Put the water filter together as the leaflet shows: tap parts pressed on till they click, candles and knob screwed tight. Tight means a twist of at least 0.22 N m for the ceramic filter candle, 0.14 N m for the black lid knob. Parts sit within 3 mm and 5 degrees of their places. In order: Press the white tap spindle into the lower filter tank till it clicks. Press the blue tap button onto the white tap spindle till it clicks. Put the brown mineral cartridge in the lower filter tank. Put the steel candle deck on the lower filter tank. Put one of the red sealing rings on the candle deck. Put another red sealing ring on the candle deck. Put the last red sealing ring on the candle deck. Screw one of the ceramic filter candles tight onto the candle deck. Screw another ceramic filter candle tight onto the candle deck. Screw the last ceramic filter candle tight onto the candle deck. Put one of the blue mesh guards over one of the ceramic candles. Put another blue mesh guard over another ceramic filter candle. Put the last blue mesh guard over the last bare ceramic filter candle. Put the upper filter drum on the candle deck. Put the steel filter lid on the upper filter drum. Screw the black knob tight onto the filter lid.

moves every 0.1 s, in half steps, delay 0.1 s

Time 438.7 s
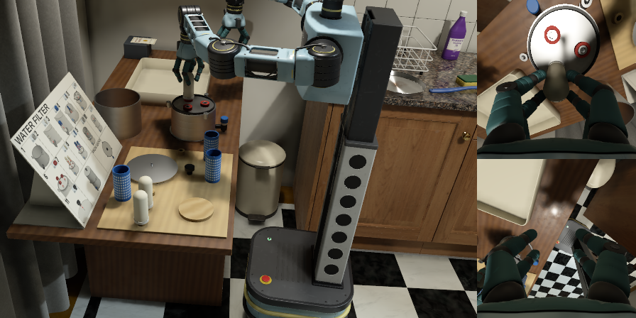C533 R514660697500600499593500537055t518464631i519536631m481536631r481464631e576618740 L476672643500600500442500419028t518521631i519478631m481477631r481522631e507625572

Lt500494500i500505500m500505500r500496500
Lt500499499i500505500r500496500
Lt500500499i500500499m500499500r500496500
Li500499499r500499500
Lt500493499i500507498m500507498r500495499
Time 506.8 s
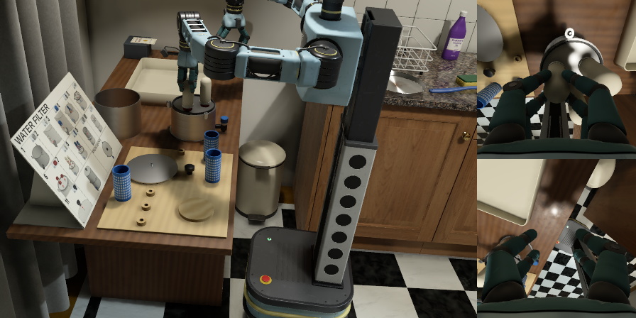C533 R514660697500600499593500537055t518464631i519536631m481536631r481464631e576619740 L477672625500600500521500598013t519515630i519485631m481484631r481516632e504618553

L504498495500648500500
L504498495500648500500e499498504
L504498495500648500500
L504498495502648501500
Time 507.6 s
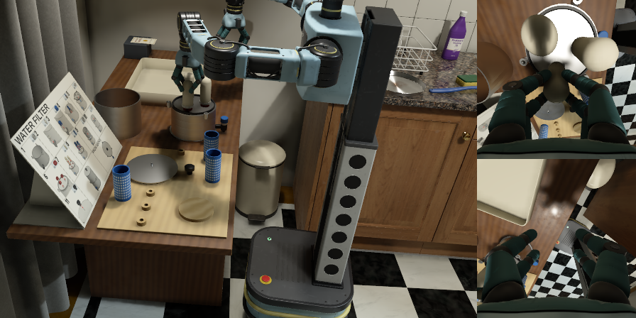C533 R514660697500600500593500537055t518464631i519536631m481536631r481464631e576618740 L477672625500600500598500478013t519515630i519485631m481484631r481516631e504618553

L501498496500556500500t500501500i500499500m500499500r500501500
Lt500503500i500497500m500497500r500503500
L501498496t500505500i500496500m500495500r500505500
Lt499509500i500492499m500492499r500508499
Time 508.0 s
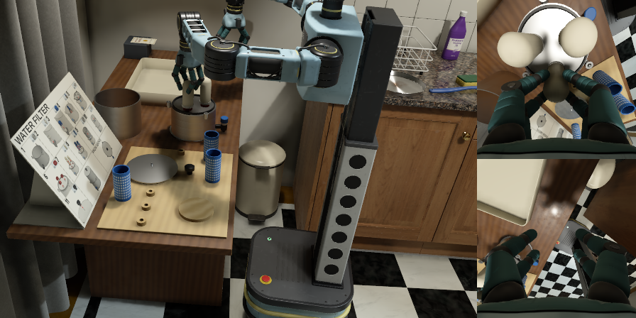C533 R514660697500600500593500537055t518464631i519536631m481536631r481464631e576618740 L477672625500600500578500438019t519517631i519482632m481482631r481518632e504618553

Lt499508500i500492499r500506499
Lt499504500m500497500
L503498500500492500500i500498500r500501500
L503498500500452500500i500501500
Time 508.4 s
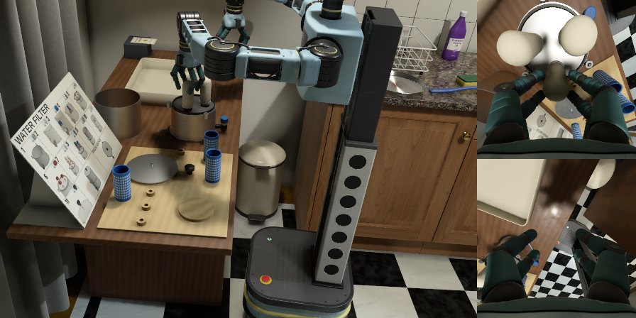C533 R514660697500600500593500537055t518464631i519536631m481536631r481464631e576618740 L477672625500600500578500438034t518525631i519475631m481475631r481524631e504618553

L503498497500406500500
L503500497500368500500
L503500497500352500500
L503500497500348500500
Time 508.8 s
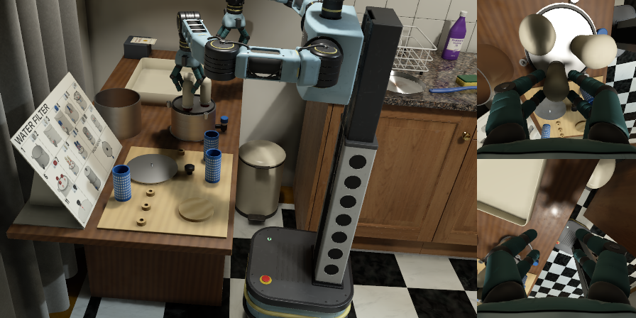C533 R514660697500600500593500537055t518464631i519536631m481536631r481464631e576618740 L477672625500600500599500485033t518524631i519476631m481476631r481525631e504618553

L503498497500348500500
L501498498500348500500
L501498498500346500500e500494503
L501500498500346500500
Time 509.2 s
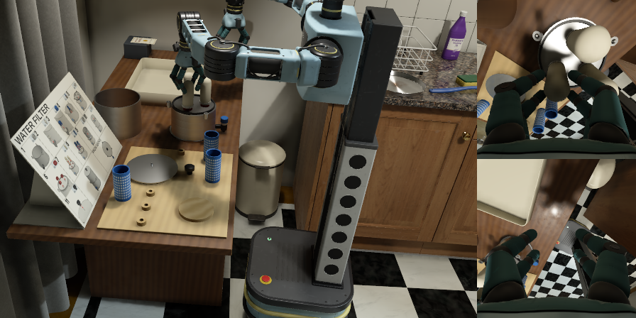C533 R514660697500600500593500537055t518464631i519536631m481536631r481464631e576618740 L477672625500600500575500566032t518524631i519476631m481476631r481525631e504618553

L503500497500346500500
L503498497500346500500
L503498497500346500500
L503498497500346500500
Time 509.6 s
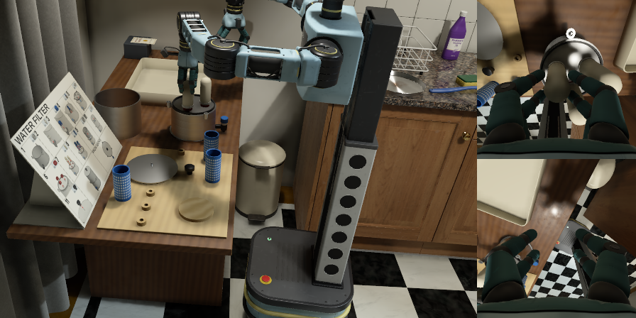C533 R514660697500600500593500537055t518464631i519536631m481536631r481464631e576619740 L477672625500600500497500600032t518524631i519476631m481476631r481525631e504618553

L503500497500346500500
L501500498500348500500
L501500498500348500500
L501498498500346500500
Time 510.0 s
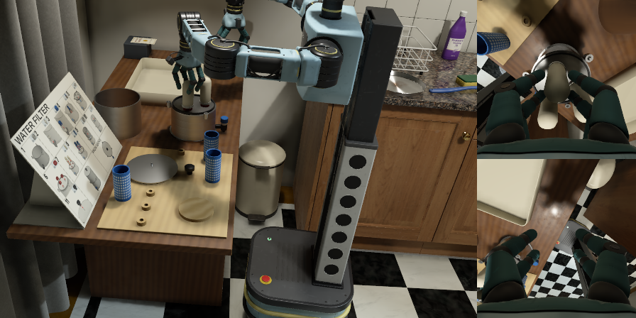C533 R514660697500600500593500537055t518464631i519536631m481536631r481464631e576619740 L477672625500600500421500562032t518524631i519476631m481476631r481525631e504617553

L503498497501346498500e499494504
L503498497501346498500
L503500497501346498500
L503498497500346500500
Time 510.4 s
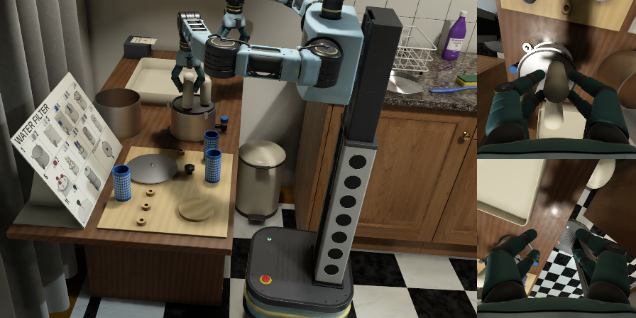C533 R514660697500600500593500537055t518464631i519536631m481536631r481464631e576619740 L477672625500600501402500479032t518524631i519476631m481476631r481525631e504617553

L501498498500354500500t500496500i500505500m500505500r500495500
L501498498500396500500
L501500498501442498500t500496500m500505500r500495500
Lt500496500i500504500m500505500r500495500
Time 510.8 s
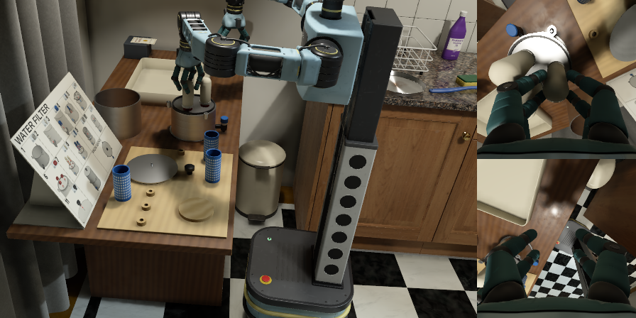C533 R514660697500600500593500537055t518464631i519536631m481536631r481464631e576619740 L477672625499600500442500418025t518521631i519479631m481479631r481521631e504616553

Lt500496500i500504500m500505500r500495500
L503498497500500500500t500496500i500504500m500505500r500495500
Lt500496500i500499500m500500499r500499500
Lt500498499i500504498m500506498r500495498
Lt500495498i500511496m500512495r500489496
Lt500491496i500517493m500519493r500483493
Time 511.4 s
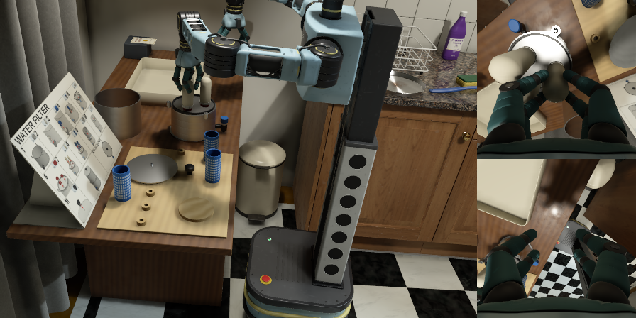C533 R514660697500600500593500537055t518464631i519536631m481536631r481464631e576619740 L477672625500600500447500415018t518516631i519483630m481482631r481516631e504616553

Li500516494
hold
Li500514495
Lt500495498i500509497m500511496r500490496
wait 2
L503498497500546500500
L503498497500594500500
L503498497500630500500
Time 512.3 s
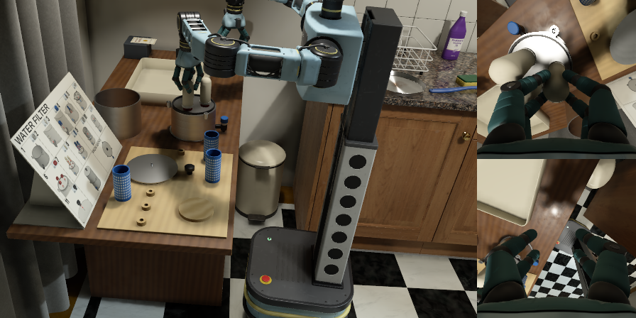C533 R514660697500600500593500537055t518464631i519536631m481536631r481464631e576619740 L477672625500600500437500422016t519516630i519484630m481484631r481516631e504616553

L503498497500644500500t500494498i500511496m500513495r500487495
L503498497502646501500t500493497i500512495m500515494r500486494
L503498497502648501500t500492498i500514495m500516494r500484494
L503498497500648503500
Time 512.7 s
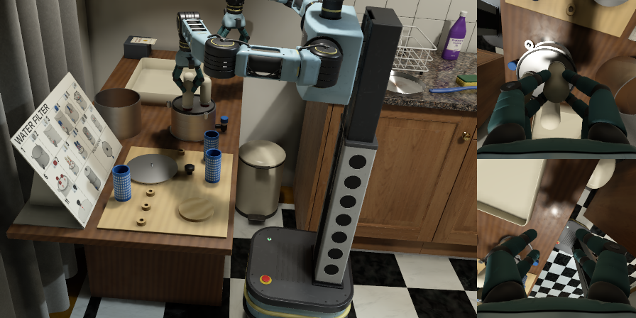C533 R514660697500600500593500537055t518464631i519536631m481536631r481464631e576619740 L477672625500600500400501492015t519516630i519484630m481484631r481516631e504617553

L503498497500648503500
L503498497499648502500t499492497
L503498497500648500500
L503498497500648500500
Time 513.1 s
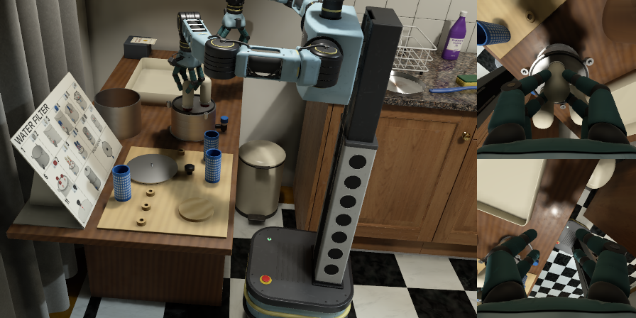C533 R514660697500600500593500537055t518464631i519536631m481536631r481464631e576619740 L477672625500600500421500561015t519516630i519485630m481484631r481516631e504617553

L503498497502648501500
L503498497502648501500
L503498497502648501500
L503498497500648500500
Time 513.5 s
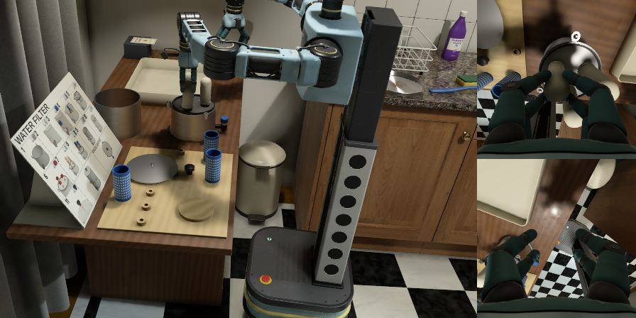C533 R514660697500600500593500537055t518464631i519536631m481536631r481464631e576619740 L477672625500600500503500600015t519516630i519485630m481484631r481516631e504618553

L503498497500648500500
L503498497500648500500
L503498497502650501500
L503498497502650501500
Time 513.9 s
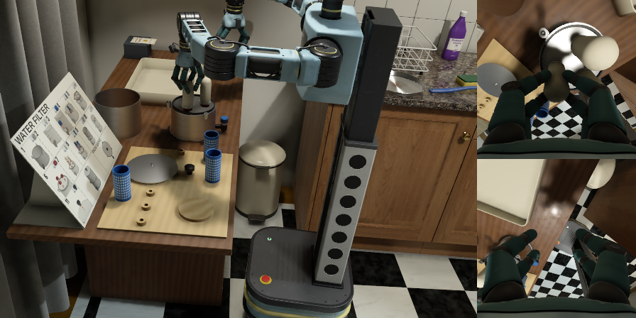C533 R514660697500600500593500537055t518464631i519536631m481536631r481464631e576619740 L477672625500600500570500572015t519516630i519485630m481484631r481516631e504618553

L503498497502648501500
L503498497500648500500
L503498497500640500500
L503498497500602500500
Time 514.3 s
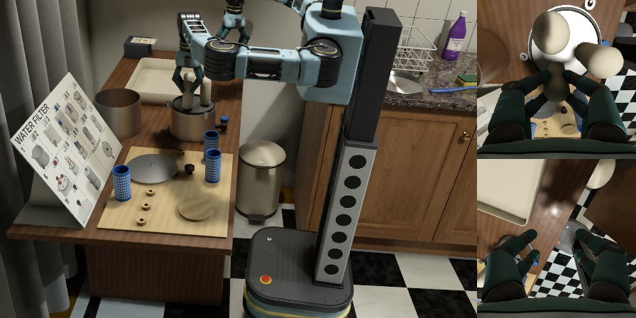C533 R514660697500600500593500537055t518464631i519536631m481536631r481464631e576619740 L477672625500600500599500485015t519515630i519485630m481485631r481516631e504619553

Lt499494498i501512495m501512495r501485494
L504498495500522500500t499493498i501515494m501513495r501483493
Li501516494m501512495r501483493
Li501516493m501512495r501484493
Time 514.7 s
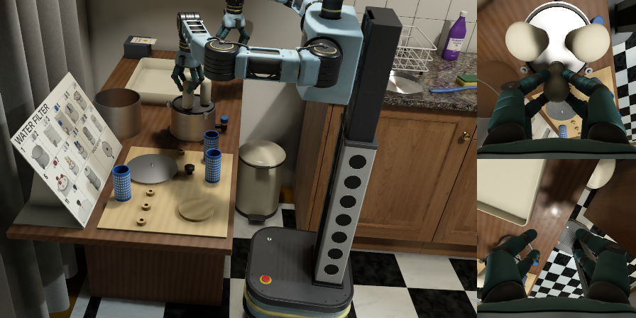C533 R514660697500600500593500537055t518464631i519536631m481536631r481464631e576619740 L477672625500600500588500453014t520514630i519483631m481486630r481515631e504619553

Li501516493m501512495r501484493
Lt499497499i500508497m500506498r500492497
Lt500501500i500501500m500501500r500501500
Lt500502500i500498500m500498500r500503500
L503498497t499505500i500496500m500496500r500504500
Lt499508500i500494500m500491500r500507500
Lt499510501i500493500m500490500
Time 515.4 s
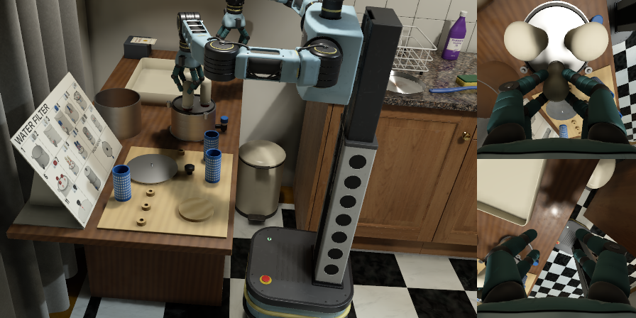C533 R514660697500600500593500537055t518464631i519536631m481536631r481464631e576618740 L477672625500600500588500452019t521516630i519480631m481484631r481517631e504619553

Lt498507501i500495500m500490500
Lt499503501i500499500m500496500
L503488497i500501500m500499500r500501500
L503468497m500502500
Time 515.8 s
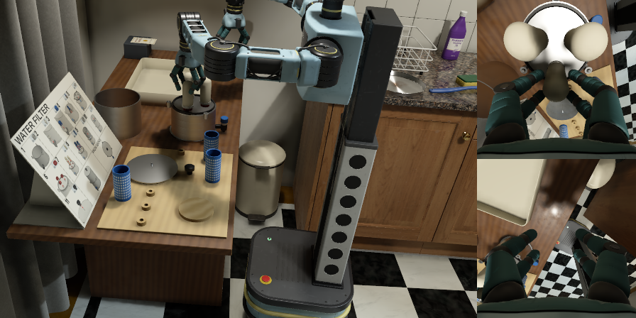C533 R514660697500600500593500537055t518464631i519536631m481536631r481464631e576619740 L477672625500600500588500452034t519525631i519474631m481474631r481523631e504619553

L503450500500496500500
L502438504500488500500
L501442514500464500500
L501456530500432500500
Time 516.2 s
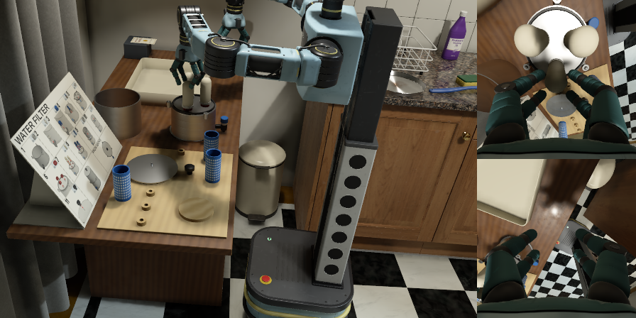C533 R514660697500600500593500537055t518464631i519536631m481536631r481464631e576619740 L477666625500600500589500454033t519525631i519475631m481476631r481524631e504616554

L498474543500402500500
L499488551500386500500
L499496554500380500500
L500502552502378501500
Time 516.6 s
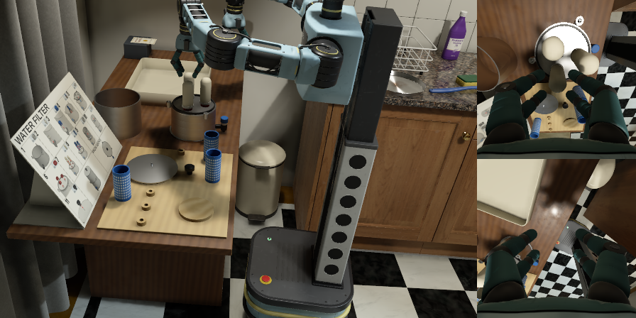C533 R514660697500600500593500537055t518464631i519536631m481536631r481464631e576619740 L476660632501600500600499499033t519525631i519476631m481476631r481524631e505613561

L501504548502388501500
L500504540502404501500
L501510527502432501500
L501522514502462501500
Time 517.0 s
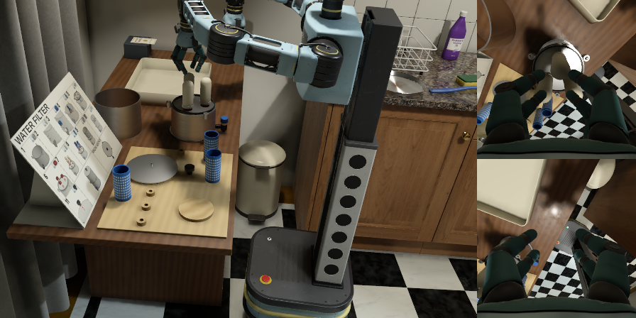C533 R514660697500600500593500537055t518464631i519536631m481536631r481464631e576619740 L476661640501600500580499560033t519525631i519476631m481476631r481524631e506612570

L503534505
L503542500
L501544498
L501542498500500500500
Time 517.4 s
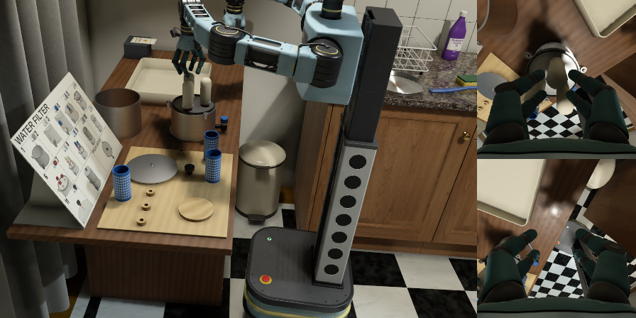C533 R514660697500600500593500537055t518464631i519536631m481536631r481464631e576619740 L476665642500600501569499572033t519525631i519476631m481476631r481524631e506615571

L501532498t500495500i500505500m500504500r500495500
L503520497
Lt500495500i500505500m500504500
Lt500495500i500505500m500504500r500496500
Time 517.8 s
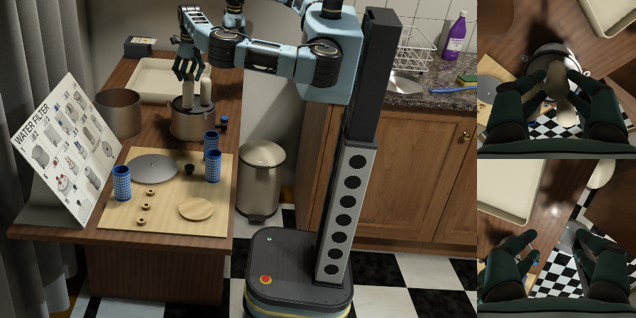C533 R514660697500600500593500537055t518464631i519536631m481536631r481464631e576619740 L476671643500600500569499572026t519521631i519479631m481478631r481521631e506617572

Lt500495500i500505500m500504500r500495500
Lt499500500i500505500m500504500r500498500
Li500501500m500504500r500501500
Lt500498499i500502499m500501500r500498499
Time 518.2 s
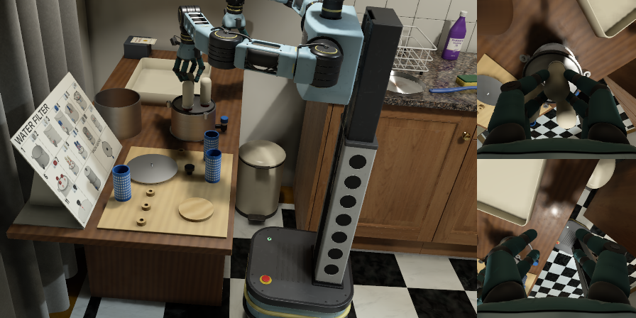C533 R514660697500600500593500537055t518464631i519536631m481536631r481464631e576619740 L476672643500600500569499572020t519518632i519482632m481482631r481518631e506618571

Lt500492498i500507497m500505498r500491497
Lt500488496i500513495m500511496r500484495
Lt500487495i500517493m500515494r500482493
hold
L501498496500502500500t500491497i500514494m500512495r500487495
L503498497500516500500t500493498i500512496m500509497r500490497
L503496497500532500500m500510496r500489496
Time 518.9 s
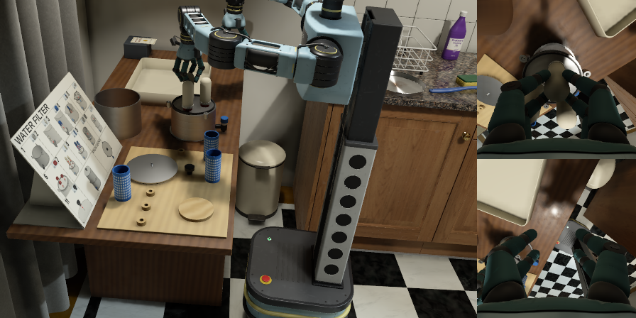C533 R514660697500600500593500537055t518464631i519536631m481536631r481464631e576619740 L476672643500600500570500572016t519516630i519484631m481485630r481516630e506618571

L503498497502542501500m500509497r500490496
L503498497502544501500t499492497i500514495m500510496r500488495
L503498497500532500500t499491497i500515495m500511496r500486495
Li500516494m500512495r500485494
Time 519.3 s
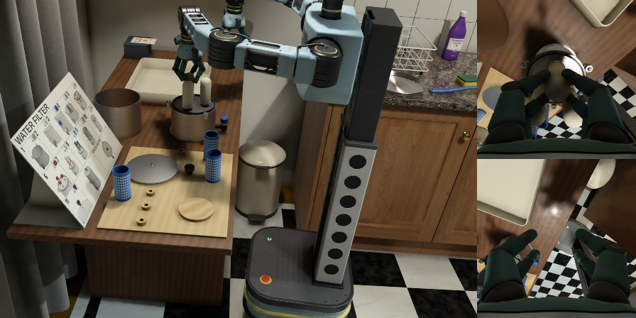C533 R514660697500600500593500537055t518464631i519536631m481536631r481464631e576619740 L476672642500600501583500555015t520515630i519484631m481487630r481516630e506618571

Lt498491497
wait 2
Lm500511495
Lt498496498i500510496m500506497r500490496
Lt498504500i500500499m500496500r500501499
Lt498509500i500493500m500489501r500508500
Lt498510501i500492500m500488501r500508501
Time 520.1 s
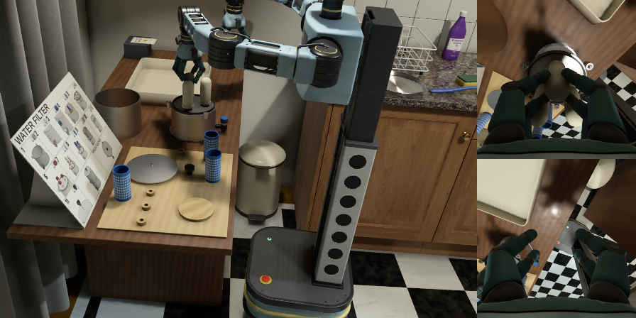C533 R514660697500600500593500537055t518464631i519536631m481536631r481464631e576619740 L476672642500600500586499552015t521515630i519483631m481487630r481516630e506618572

Lt498509501i500492500m500489501r500508501
Lt499504501i500496501m500496501r500504501
Lt499500500i500499500r500501500
L501494498t500499500m500501500
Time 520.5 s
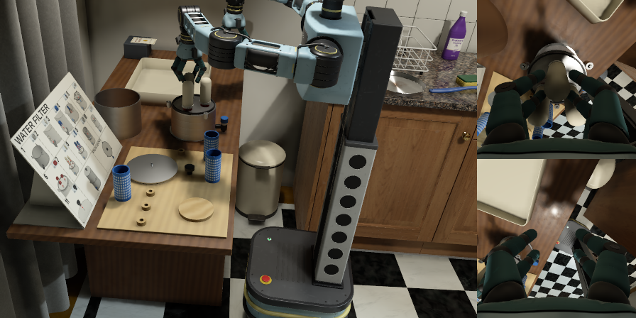C533 R514660697500600500593500537055t518464631i519536631m481536631r481464631e576619740 L476672642500600500586500551034t518526631i519475631m481475631r481525631e506618572

L501474498
L502450494
L511428478
L520422454t500506500i500494500m500494500r500506500
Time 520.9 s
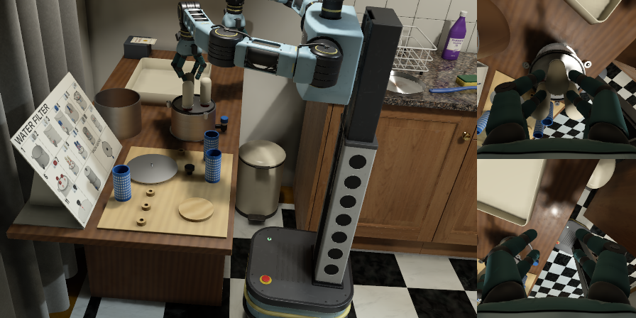C533 R514660697500600500593500537055t518464631i519536631m481536631r481464631e576619740 L476667642500600500586499551033t518525631i519476631m481476631r481524631e506616572

L534440419500498500500t500508500i500491500m500491500r500509500e493466410
L547466388500496500500
L557494365500494500500t500504500
L564512353498494499500
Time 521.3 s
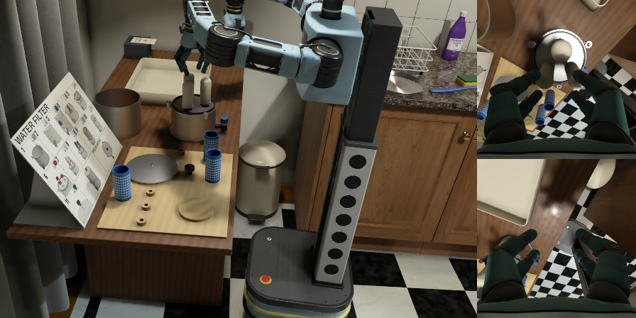C533 R514660697500600500593500537055t518464631i519536631m481536631r481464631e576619740 L481658629499600501586500552047t518532631i519468631m481468631r481532631e505611559

L567528350498494499500
L566538351
L562552359498496496500
L559564369498496496500
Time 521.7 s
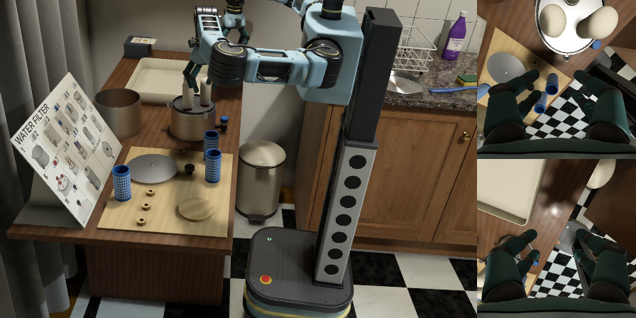C533 R514660697500600500593500537055t518464631i519536631m481536631r481464631e576619740 L491663605498600501584501554049t518533631i519467631m481467631r481533631e508613533

L551580391498496496500
L540590413497496497500
L527588444
L516574469
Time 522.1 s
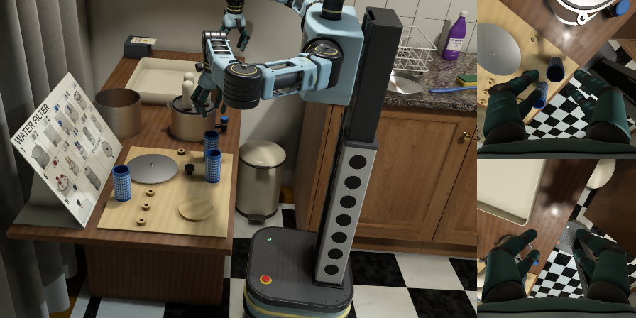C533 R514660697500600500593500537055t518464631i519536631m481536631r481464631e576619740 L498676588499600501583500556050t518533631i519467631m481467631r481533631e517619515

L509548486
hold
hold
hold
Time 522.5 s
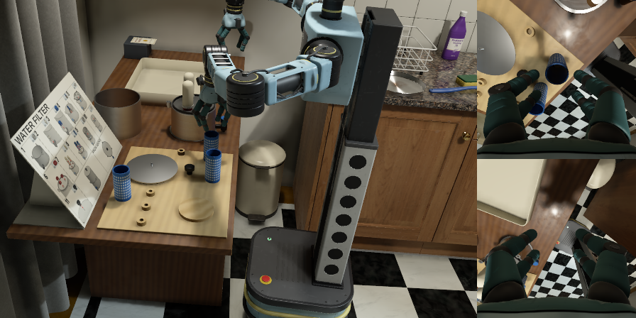C533 R514660697500600500593500537055t518464631i519536631m481536631r481464631e576619740 L499683585500600500583500556050t518533631i519467631m481467631r481533631e520623512

hold
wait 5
L503518500
L502538501
L502554501
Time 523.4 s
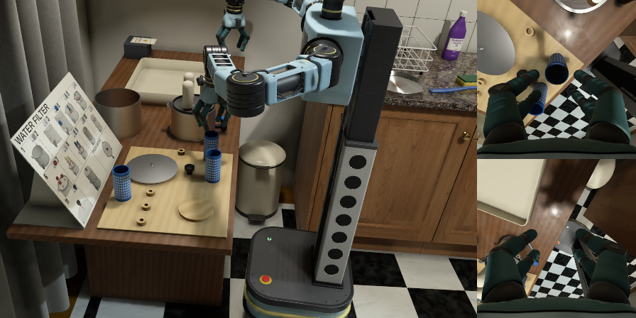C533 R514660697500600500593500537055t518464631i519536631m481536631r481464631e576619740 L499684585500600500583500556050t518533631i519467631m481467631r481533631e520623512

L500556500
L501552498e499514502
L503542500
L503526500
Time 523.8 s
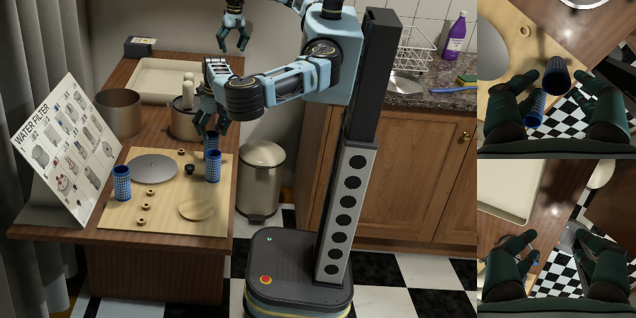C533 R514660697500600500593500537055t518464631i519536631m481536631r481464631e576619740 L499693586500600500583500556050t518533631i519467631m481467631r481533631e519626513

hold
hold
Lt500495500i500505500m500505500r500495500
hold
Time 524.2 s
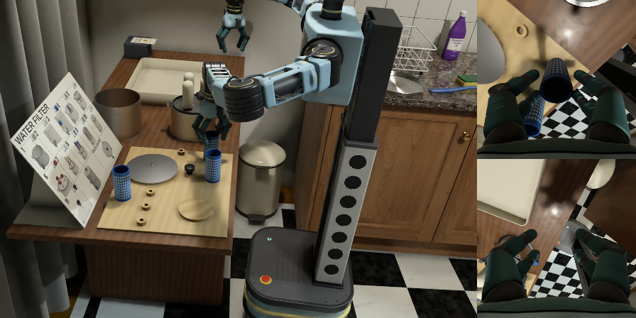C533 R514660697500600500593500537055t518464631i519536631m481536631r481464631e576619740 L499696586500600500583500557050t518533631i519467631m481467631r481533631e519627513

Lt500495500i500505500m500505500r500495500
Lt500495500i500505500m500505500r500495500
Lt500494500i500505500m500505500r500495500
Lt500494500i500505500m500505500r500495500
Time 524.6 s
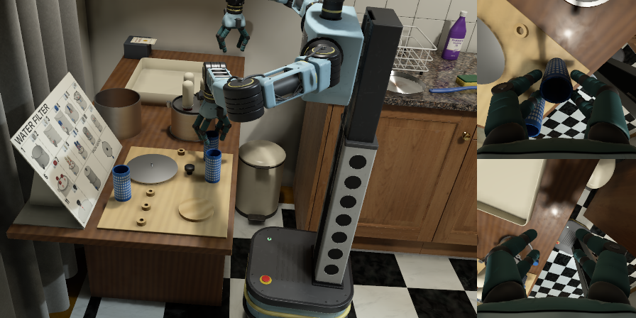C533 R514660697500600500593500537055t518464631i519536631m481536631r481464631e576619740 L499696586500600500583500556039t518527631i519472631m481472631r481528631e519627513

Lt500494500i500505500m500505500r500495500
Lt500500499i500505500m500500499r500495500
Li500499500m500499500r500495500
Lt500496499i500503499m500504499r500497499
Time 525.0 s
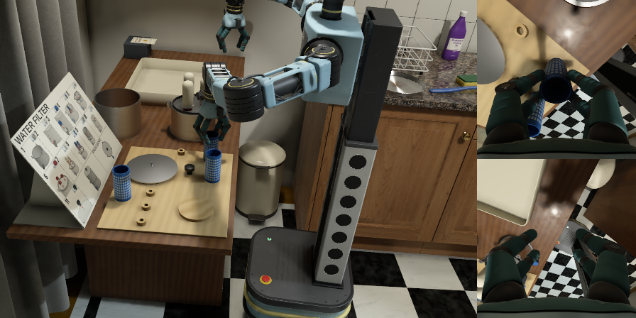C533 R514660697500600500593500537055t518464631i519536631m481536631r481464631e576619740 L499696586500600500583500556031t518523632i519476631m481475631r481523631e519627513

Lt500491498i500509497m500512497r500492497
Lt500490498i500514496m500515496r500488496
hold
Lm500512497
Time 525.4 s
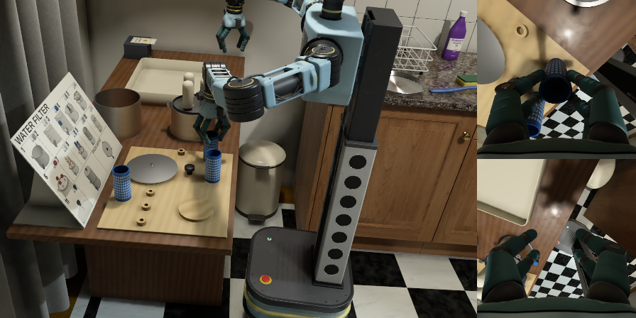C533 R514660697500600500593500537055t518464631i519536631m481536631r481464631e576619740 L499696586500600500583500556028t519521631i519477631m481476631r481521631e519627513

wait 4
L500500500
hold
hold
hold
L501478498
L503454500
L500422503
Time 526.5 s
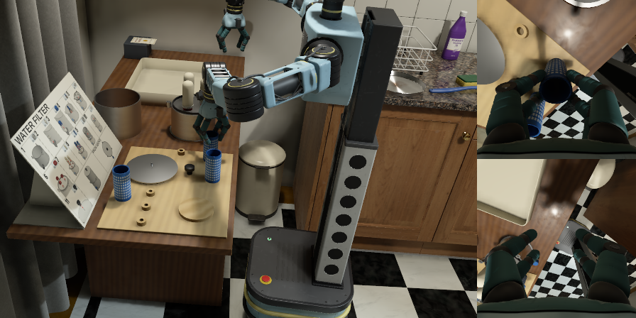C533 R514660697500600500593500537055t518464631i519536631m481536631r481464631e576619740 L499696586500600500583500556027t519521631i519477631m481476631r481521631e519627513

L499400507t500492497m500513496r500488496
L496388515t500490497i500514496m500515496r500487496
L491384523t500489497i500516495m500516495r500485495
L486384535i500517495m500517495r500484495
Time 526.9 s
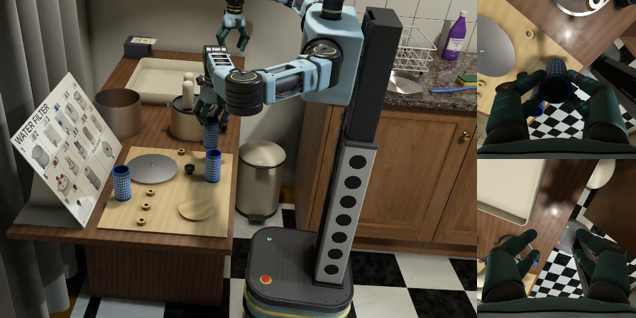C533 R514660697500600500593500537055t518464631i519536631m481536631r481464631e576619740 L498682587499600500582500557027t519520630i519477631m481477631r481521631e519622513

L482386545e469452549
L477386562e463448566
L471388578i500516495e459444586
L464394595e459446601
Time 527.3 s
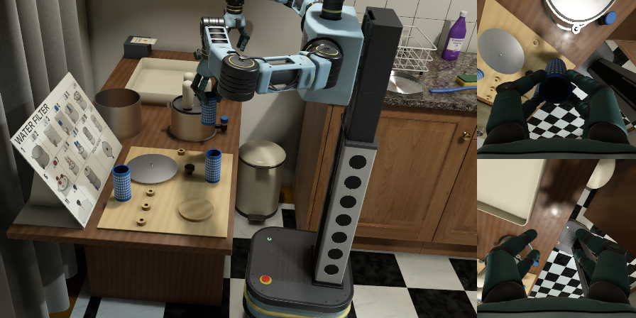C533 R514660697500600500593500537055t518464631i519536631m481536631r481464631e576619740 L495663594500600500582500557026t519520631i519478631m481477631r481520631e514614520

L459404607
L454416616
L452426622502502501500
L450436628
